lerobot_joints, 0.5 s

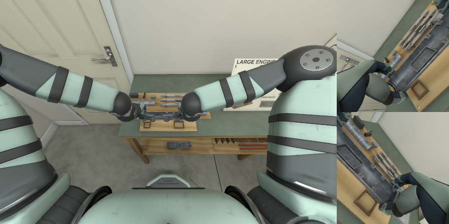R joints 124 15 64 127 70 19 19, 444 -66 965, 1 0 -100, 100 -1 1, 40, tips 12 13 104, 20 65 105, 5 66 105, -8 36 47. L joints 140 18 39 133 45 20 12, 444 129 964, 0 0 -100, -100 0 0, 40, tips 13 -11 105, 20 -63 105, 6 -63 105, -8 -36 47. Torso joints 732. Base. Head 0 55. Camera 126 -1 1454, 57 0 -82, 0 -100 0
{"right_j1.pos": 123.5, "right_j2.pos": 15.4, "right_j3.pos": 63.6, "right_j4.pos": 126.7, "right_j5.pos": 69.9, "right_j6.pos": 19.1, "right_j7.pos": 19.0, "right_grip.pos": 50, "right_thumb_x.pos": 12.4, "right_thumb_y.pos": 12.9, "right_thumb_z.pos": 104.4, "right_index_x.pos": 19.8, "right_index_y.pos": 65.4, "right_index_z.pos": 105.4, "right_middle_x.pos": 4.8, "right_middle_y.pos": 65.8, "right_middle_z.pos": 105.2, "right_ring_x.pos": -8.4, "right_ring_y.pos": 35.8, "right_ring_z.pos": 46.5, "left_j1.pos": 140.2, "left_j2.pos": 17.6, "left_j3.pos": 38.6, "left_j4.pos": 133.4, "left_j5.pos": 44.5, "left_j6.pos": 20.0, "left_j7.pos": 11.8, "left_grip.pos": 49, "left_thumb_x.pos": 13.3, "left_thumb_y.pos": -10.9, "left_thumb_z.pos": 104.6, "left_index_x.pos": 20.2, "left_index_y.pos": -63.4, "left_index_z.pos": 105.2, "left_middle_x.pos": 5.6, "left_middle_y.pos": -63.4, "left_middle_z.pos": 105.3, "left_ring_x.pos": -8.4, "left_ring_y.pos": -35.7, "left_ring_z.pos": 46.7, "t1.pos": 731.6, "forward.pos": 0.0, "left.pos": 0.0, "turn_left.pos": 0.0, "pan.pos": 0.0, "tilt.pos": 55.1}

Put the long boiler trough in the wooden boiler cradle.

{"right_j1.pos": 118.2, "right_j2.pos": 13.5, "right_j3.pos": 58.4, "right_j4.pos": 127.6, "right_j5.pos": 68.1, "right_j6.pos": 26.9, "right_j7.pos": 21.6, "right_grip.pos": 31, "right_thumb_x.pos": 14.8, "right_thumb_y.pos": 38.7, "right_thumb_z.pos": 97.7, "right_index_x.pos": 18.8, "right_index_y.pos": 52.2, "right_index_z.pos": 103.2, "right_middle_x.pos": 4.4, "right_middle_y.pos": 52.5, "right_middle_z.pos": 101.7, "right_ring_x.pos": -8.3, "right_ring_y.pos": 35.8, "right_ring_z.pos": 46.4, "left_j1.pos": 132.1, "left_j2.pos": 13.0, "left_j3.pos": 36.8, "left_j4.pos": 132.8, "left_j5.pos": 43.7, "left_j6.pos": 28.4, "left_j7.pos": 15.0, "left_grip.pos": 31, "left_thumb_x.pos": 14.9, "left_thumb_y.pos": -36.6, "left_thumb_z.pos": 98.7, "left_index_x.pos": 18.9, "left_index_y.pos": -50.3, "left_index_z.pos": 102.2, "left_middle_x.pos": 4.5, "left_middle_y.pos": -50.3, "left_middle_z.pos": 101.8, "left_ring_x.pos": -8.4, "left_ring_y.pos": -35.7, "left_ring_z.pos": 46.6, "t1.pos": 731.7, "forward.pos": 0.0, "left.pos": 0.0, "turn_left.pos": 0.0, "pan.pos": -0.1, "tilt.pos": 55.1}
